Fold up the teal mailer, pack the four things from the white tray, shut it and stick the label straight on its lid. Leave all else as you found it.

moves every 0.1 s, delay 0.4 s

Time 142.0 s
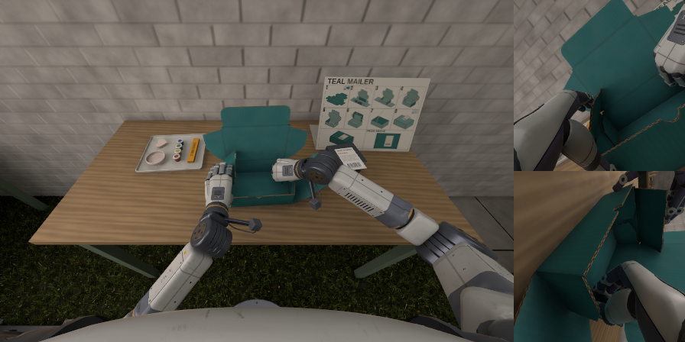C549 R524633357513579560401511507000t512540623i525554626m505552624r488552620l472551610e604600278 L475621337500576565500565424096t515517620i521390622m504389623r487389619l472391599e422630232 E500550

L501511505485511511500t498498501e482482539
L499511502485511513500t497498500e487484535
L495511500487512513500t497498500i502502501
L492510499489514512500i501503501
L492508499492511509500t499500500m501502501
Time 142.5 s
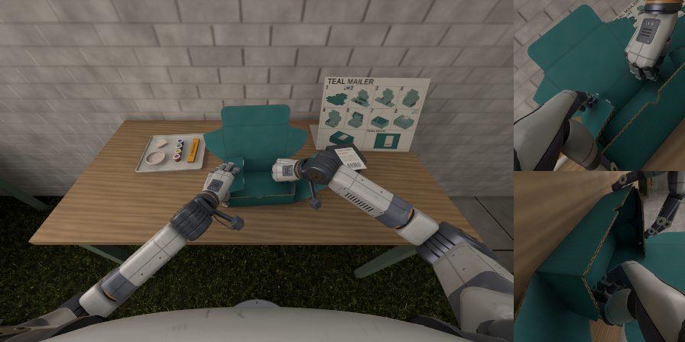C549 R524633357513579560401511507000t512540623i525554626m505552624r488552620l472551610e604600278 L477625338511588547471548417096t517517621i521389621m504389623r487389619l472391599e402622247 E500550

L495506500495506505500t500502500m501504502
Lt501502500
L500503501i499500500m501505501
Li498499500m501506502r501502500
L499502502499501500500t500498501m501504501r501504502l500502501
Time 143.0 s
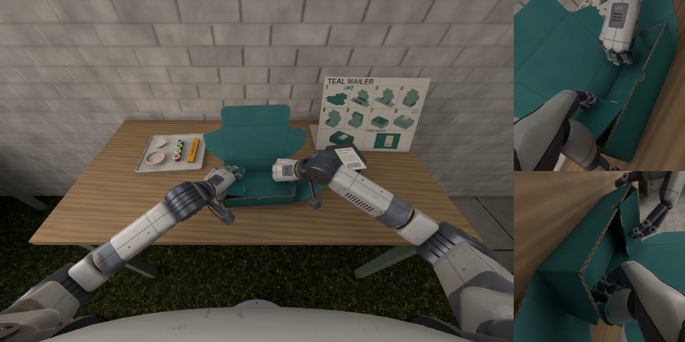C549 R524633357513579560401511507000t512540623i525554626m505552624r488552620l472551610e604600278 L474628337500595530448526419096t514515621i523391622m504386622r487387619l472391599e394613260 E500550

L495501505500508502500t500493502i499501500m500504501
L490500508501515503500t500488503i500504501m500506501r500505503l500503502
L489499510502517504500t500482504i500507502m500507501
L491498509502515503500t500484503i500507502m500507501r499505501l500503502
L493499509503512503500t501479503i499511503m500508502
L493500508503511503500t501489501i499507502m500504501r500504501
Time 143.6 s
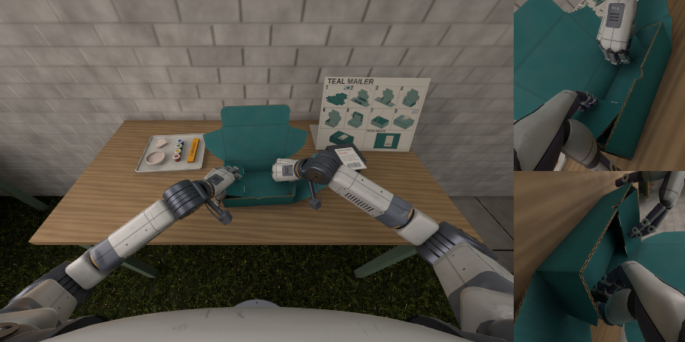C549 R524633357513579560401511507000t512540623i525554626m505552624r488552620l472551610e604600278 L474628337501595530446526420096t515516621i521390622m504387623r488388619l472393600e392611261 E500550

L494502508503511503500t500513498i500503502m499505502r500503500l500503502
L495502508503511503500t499517497i500504501m499507501r500505500l500504502
L496502508504511503500t499514498i500505501l500504502
L497502508504511503500t500503500i499503501m500502501r500504500l500501500
L498502508504510503500t500494501i499504501m500501500r500504500l500503502
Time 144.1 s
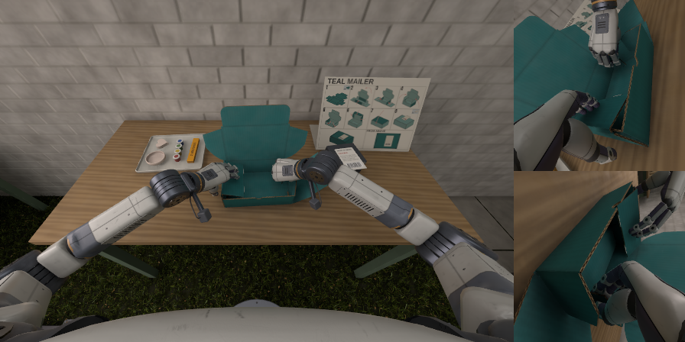C549 R524633357513579560401511507000t512540623i525554626m505552624r488552620l472551610e604600278 L470627341503594535424525440076t516489627i521399624m504396624r487395622l472396603e383601264 E500550

L498502508504509502500t500492501r500504500
L500502507503508502500
L500501507502509502500t500497500i500504501r500502500l500502501
L501501507503509501500t500498500i500505501m500501500r500502500l500502501
L501502506504508501500t500498500
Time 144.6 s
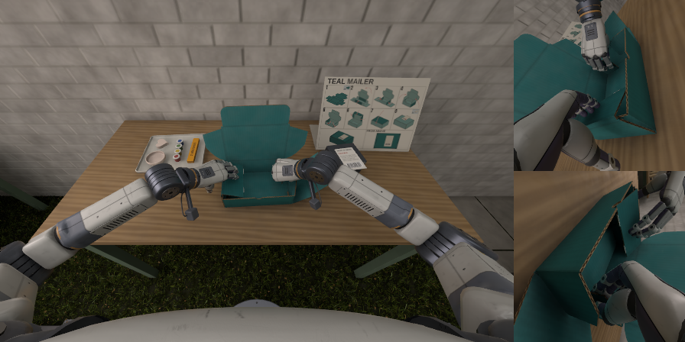C549 R524633357513579560401511507000t512540623i525554626m505552624r488552620l472551610e604600278 L468627344506591540413525457088t515504625i521399625m504400626r487402622l472401605e379595266 E500550

L501502506503508501500
L501502506502509501500t500498500i500503500m500501500r500501500
L501501506503508501500m500501500l500501500
L502501505504507501500i500502500m500502500r500501500
L502501504503506501500t500499500i500502500r500502500l500501500
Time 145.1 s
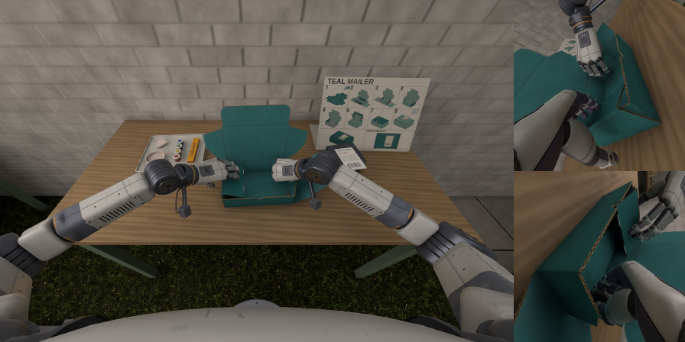C549 R524633357513579560401511507000t512540623i525554626m505552624r488552620l472551610e604600278 L469626346511589545407525473078t515496626i521403626m504402625r487406622l472405607e378591268 E500550

L503501504502506501500i500502500m500502500
L503501504501506500500t500498499i500502500l500501501
L503502504500505500500i500502500r500501500
L504503503500503503500t500498499i500502500m500502500r500502500l500502501
L506504503499501506500t500497500i500504500m500504500r500504500l500504501
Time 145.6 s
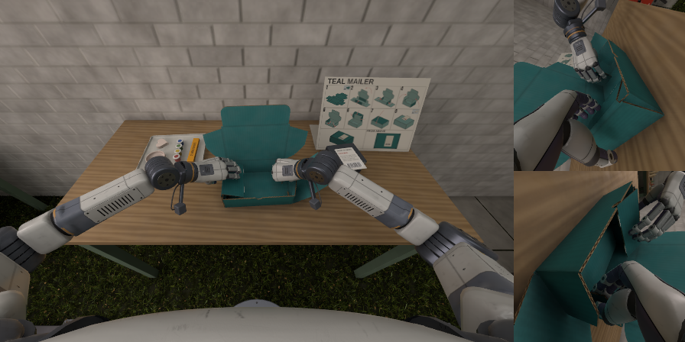C549 R524633357513579560401511507000t512540623i525554626m505552624r488552620l472551610e604600278 L470626348515586548404524487074t515494626i521406626m504404625r488407622l472406607e377588271 E500550

L506504503497501507500t500496500i500505500m500504500r500504500l500504501
L505503503496501507500t500496500m500504500r500504500l500503501
L502502502497500505500t500496500i501504500m500504500r500504500l500503500
L500502502t500496500i501504500m500504500r500504500l500504500
Lt500496500i501505500m500504500r500504500
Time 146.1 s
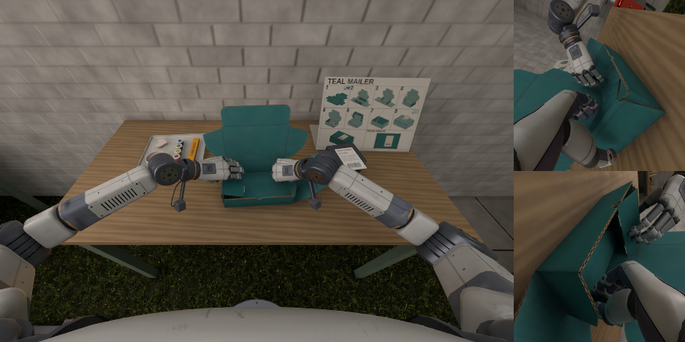C549 R524633357513579560401511507000t512540623i525554626m505552624r488552620l472551610e604600278 L472626349516586548402521494068t515491625i520409626m504406625r488410622l472409609e379588274 E500550

Lt500496499i500506500m500503500r500503500l500502500
Lt500496499i500506500m500503500r500503500l500503500
Li500507500m500503500r500504500l500504500
Lt500497500i500508500m500504500
Lr500503500l500502500
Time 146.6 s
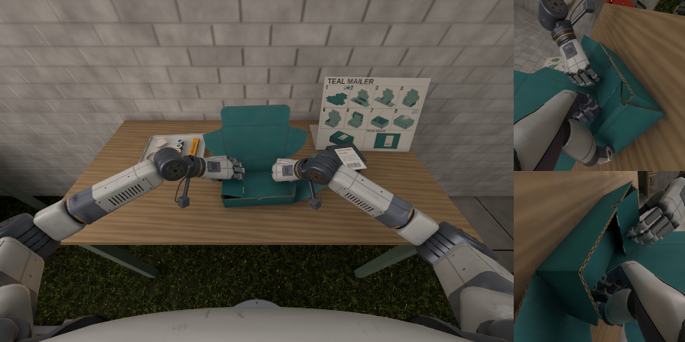C549 R524633357513579560401511507000t512540623i525554626m505552624r488552620l472551610e604600278 L473626349510589545401514494058t515486625i521412625m504412625r488416622l472415609e381588277 E500550

Lt500497500i500507500m500503500r500502500l500502500
Lt500497500i501507500r500503500l500503500
Lt500496500i501507500m500502500
Lm500502500r500502500l500502500
Lt500496499i500507499m500502499r500502500l500502500
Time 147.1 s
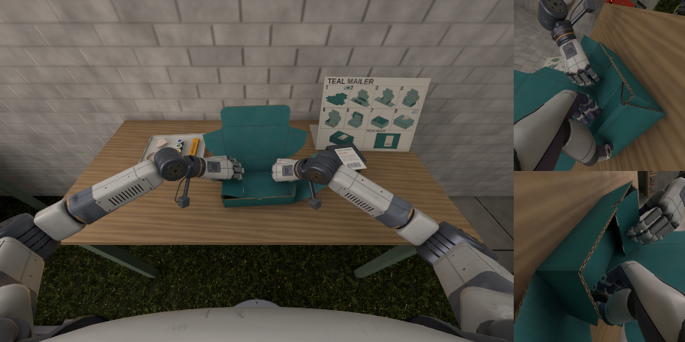C549 R524633357513579560401511507000t512540623i525554626m505552624r488552620l472551610e604600278 L473627349510589545401514494049t515481624i520416625m504418625r488421622l472419609e381588277 E500550

Lt500495499m500503499r500502500l500502500
Lm500502500r500502500
Lt501495499i500505500l500501500
Lm500501500r500501500l500501500
L502502502499500502500t500498500i500502500
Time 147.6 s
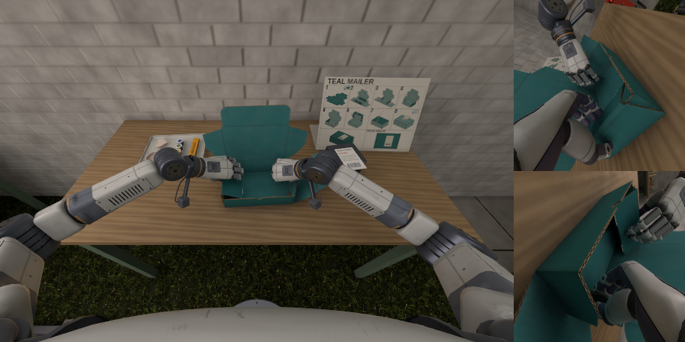C549 R524633357513579560401511507000t512540623i525554626m505552624r488552620l472551610e604600278 L473627349510589545401514494045t515479624i521418626m504420625r488424622l472423609e381588277 E500550

L505503502499500505500t500501500i500500499m500500499r500499500l500499500
L506503502499501506500t500502500i500498500m500497500r500497500l500497500
L504504502498501505500t500499500i500499500m500501500r500499500l500499500
L502505503496500505500
L501507503495500505500t500500501i500500501m500501501r500499500l501499500
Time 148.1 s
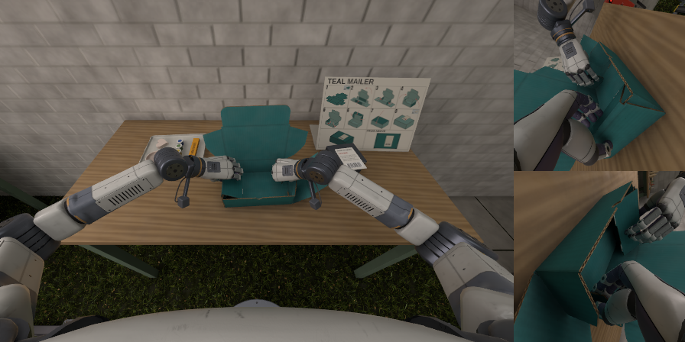C549 R524633357513579560401511507000t512540623i525554626m505552624r488552620l472551610e604600278 L473627349509589545401513494042t515479624i521420625m504423625r488427622l472425609e381588277 E500550

L501507503494500505500t501494499i500503500r500501500l501500500
L500507503494500505500t501488498i500506500m500501500
L499508503494500505500t501491499i501504500m500501500r500501500l500501500
L498510503493500505500t501493499
L498512503492500506500i501504500
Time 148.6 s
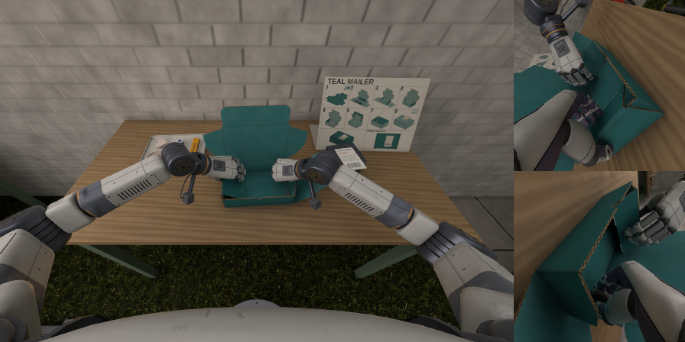C549 R524633357513579560401511507000t512540623i525554626m505552624r488552620l472551610e604600278 L474628349502591542400505494046t515483624i521419625m504424624r488425622l472423609e385588282 E500550

L498514503491499507500
L497516503491499507500m500501500
L496519502492499507500
L495519502494500506500
hold
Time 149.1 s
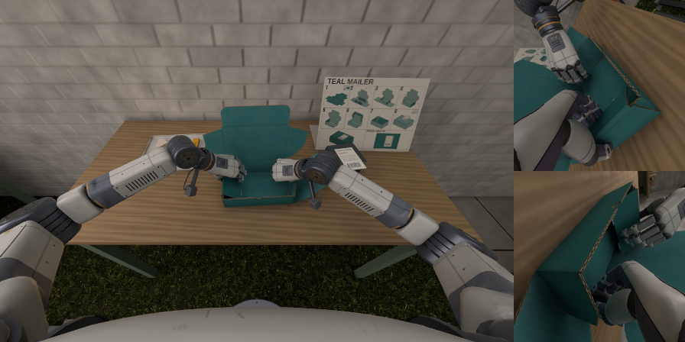C549 R524633357513579560401511507000t512540623i525554626m505552624r488552620l472551610e604600279 L474629350495595532400496494045t515481624i520419625m504423625r488426622l473423609e388587287 E500550

L494517501
hold
hold
R499509500 L497510501498499500500
R499506500 L499503500499499497500
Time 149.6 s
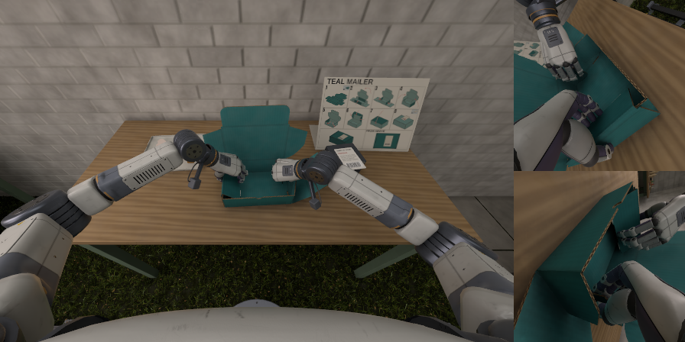C549 R524633357513578561401511507000t512540623i525554626m505552624r488552620l472551610e604600279 L474630350490596524401491495047t515483624i521419625m503421623r488426622l473423609e391586291 E500550

R499502502495499499500 L499500500500499497500m501502501
R499499502494499499500 L500499500500500498500
R499498503493499499500
R499498502494500499500i494483492r500499500 Lt500491499
L500502501500500502500t500489499i500505500m500502500
R499500500t504527487m500494497 L499504501t500488499m500503500
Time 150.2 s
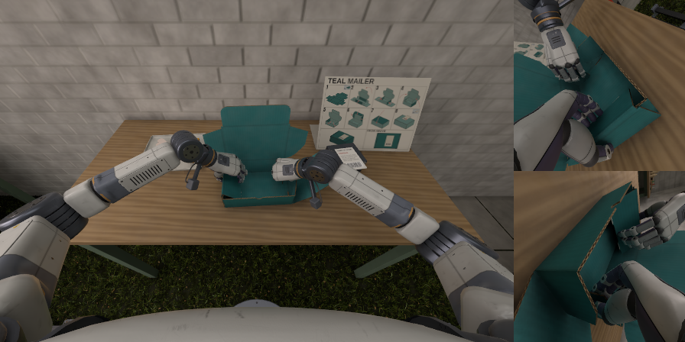C549 R524632356513580559401512506000t513540623i525554626m505552624r488552620l472551610e604599279 L474629349494597524400495494047t515483624i521419625m504421625r488426622l473423609e390586288 E500550

Ri502481492r500499500 L498506500500500502500t500487498i499506499
L498508500499500502500t501486498i499508499m500504499l500501500
L498509500499500503500t501485497m500505499r500501500
Rt502526487i499482492r500499500 L497511501499500503500t502484497i500508499
Li500508499
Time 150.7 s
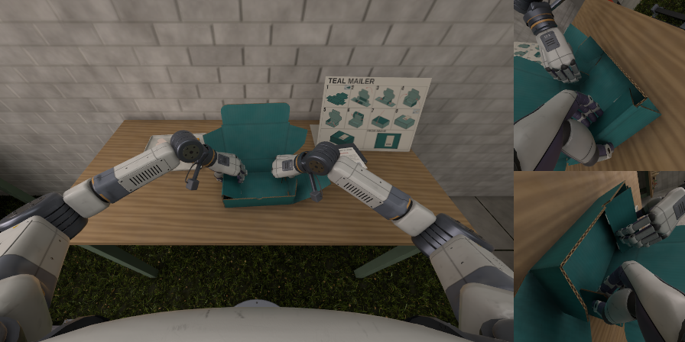C550 R524631357514584552401513505000t513542623i516555625m504553624r488551620l472551610e603598282 L474629349493597524400494494046t515482624i521420626m504422625r488426622l473423609e390586288 E500550

Rt500526487
hold
hold
hold
Rt500513495i500490497m500497499
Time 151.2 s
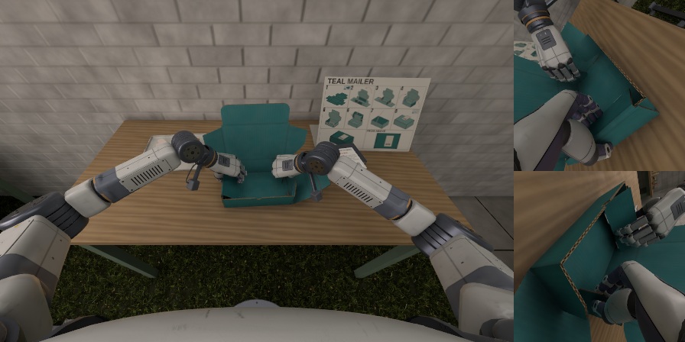C549 R524631357514584553401513505000t515541623i520555626m504552624r488550620l472551610e603598282 L474630349491597524400492494043t515480624i520421625m504423624r488427622l472424609e390586289 E500550

Rt501500500i500499500m500499500
Rt500498500i500502500m500502500r500502500l500502500
Rt500496500i500506500m500504500r500505500l500505500
Rt500491500i500511500m500507499r500513501l500515500
Rt501489500i501510499m500511501r500512501l500514500
Rt501491500i501505499r500509501l500508500
Rt501497500r499505500l501505500
Ri501500500
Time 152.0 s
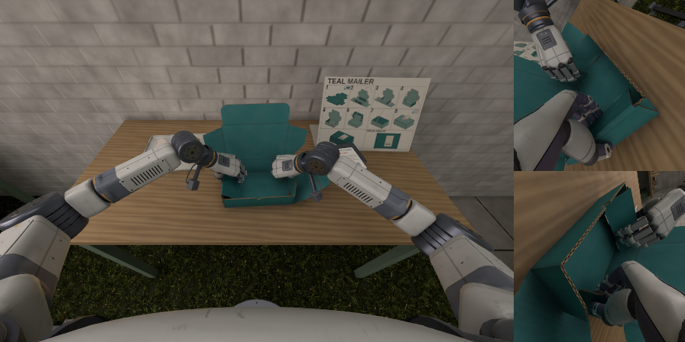C549 R524631357514584553401513505001t514538624i519556626m504553624r488551620l472552610e603598282 L474630349491597524400493494043t515480624i520421625m504423624r488427622l472424609e390586289 E500550

hold
R499495499t500497500i501503500m500504500r500504500l500504500
R498484495t500496500
R497473491i500503500
R496466488
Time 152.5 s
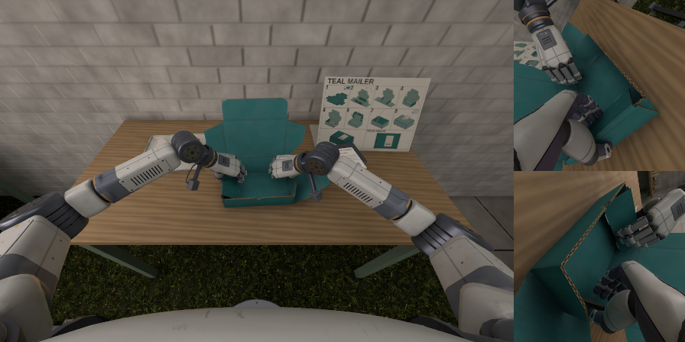C549 R524631357514584553401513505023t515527624i520566625m504565625r488565621l472567610e603598282 L474630349491597524400493494043t515480624i520421625m504423624r488427622l472424609e390586289 E500550

R497470489498506503500t500489500i500512500m500512500r500512500l500512500
R499483493497518508500t500477500i500523500m500523500r500522501l500519499
R501494497496527511500t500478500i500523500m500521500r500521501l500519498
R501498497496530513500m500515500r500514500
R501497498496531513500m500506500r500506499l500505498
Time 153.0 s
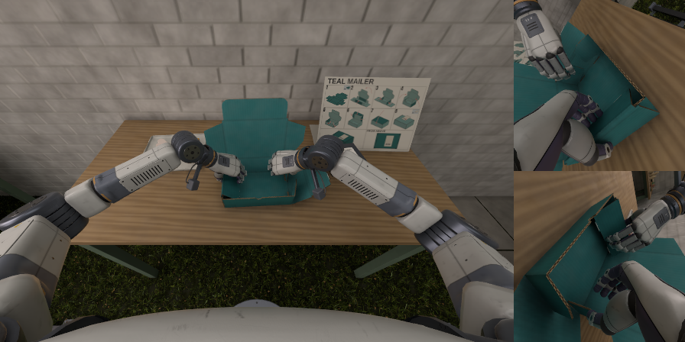C549 R523621353514584553401513505030t515524624i521569625m504569625r487569621l473571610e604595283 L474630349491597524400493494043t515480624i520421625m504423624r488427622l472424609e390586289 E500550

R501498498496531513500i500501500l500503499
R502498498496531513500l500503499 Lt503484497m500505499
R502498497496531513500
R502497497496531513500
R502498498496531513500
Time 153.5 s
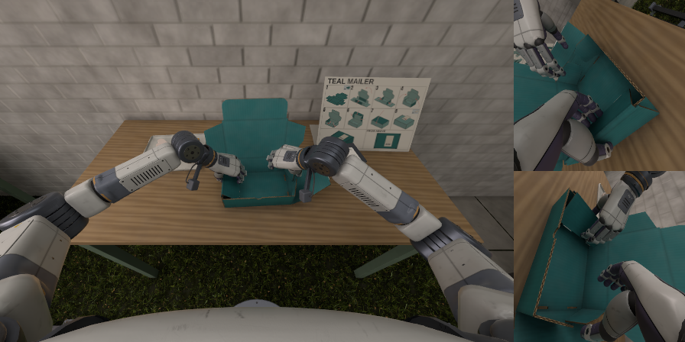C549 R523616349518589542409499541078t515501624i521594625m504593625r487593622l472593608e602601280 L474630349491597524400493494043t515480624i520421625m504423624r488427622l472424609e390586289 E500550

R502498498496530513500
R502498498495531513500
R503498498495531513500
R503498497496530513500
R502498498497524510500
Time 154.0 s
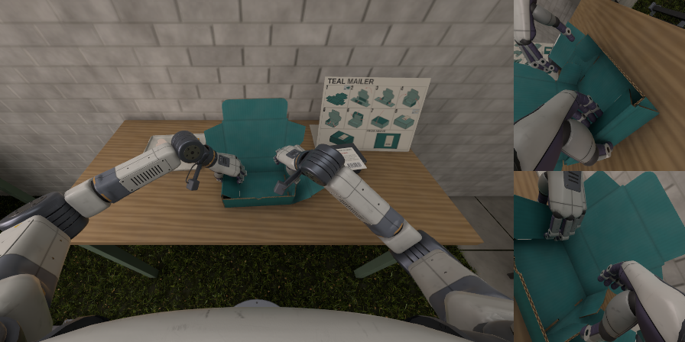C549 R524614347514596525451485586079t515500624i521594625m504594625r487595622l472596607e593610277 L474630349491597524400493494043t515480624i520421625m503423624r488427622l472424609e390586289 E500550

R500500499498513505500
R500501501
hold
hold
hold
